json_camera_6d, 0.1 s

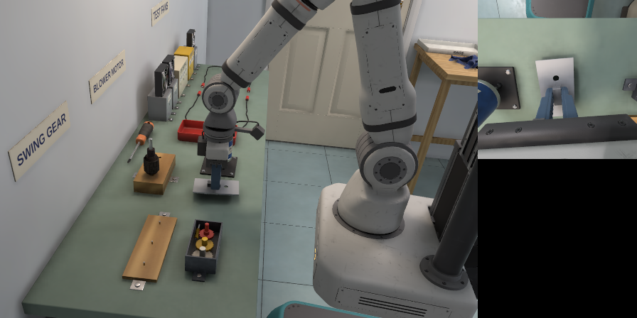R -55 54 986, -8 86 51, 1 51 -86, 13. Camera 589, 7 -86 -51
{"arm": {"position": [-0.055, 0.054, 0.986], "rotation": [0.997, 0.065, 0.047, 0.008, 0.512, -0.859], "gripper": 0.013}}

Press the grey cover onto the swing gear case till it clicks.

{"arm": {"position": [-0.054, 0.025, 0.950], "rotation": [0.992, 0.020, 0.122, 0.095, 0.515, -0.852], "gripper": 0.000}}
